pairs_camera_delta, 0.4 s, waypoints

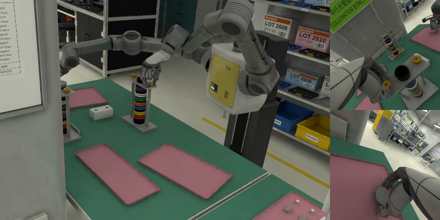R -598 -79 1755, -9 90 43, -99 -11 2, 59, tips 13 14 134, 26 88 135, 7 89 135, -11 43 72. L -65 -120 1463, -9 90 42, 82 -18 55, 19, tips 15 -32 133, 25 -67 135, 7 -67 134, -11 -44 70. Base. Camera 755, 9 -90 -43

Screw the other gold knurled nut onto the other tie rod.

R: position x=+0 y=+0 z=-1 grip=-1 thumb thumb_x=+0 thumb_y=+0 thumb_z=+0 index index_x=+0 index_y=+0 index_z=+0 middle middle_x=+0 middle_y=+0 middle_z=+0 ring ring_x=+1 ring_y=+0 ring_z=+0 | L: position x=+0 y=+0 z=-1 rotation rx=-2.7 ry=+31.3 rz=+15.0 grip=-16 thumb thumb_x=+1 thumb_y=-20 thumb_z=-6 index index_x=-2 index_y=+10 index_z=-3 middle middle_x=+0 middle_y=+7 middle_z=-3 ring ring_x=+0 ring_y=+0 ring_z=-4 | base forward=+0 left=+0 turn_left=+0.0
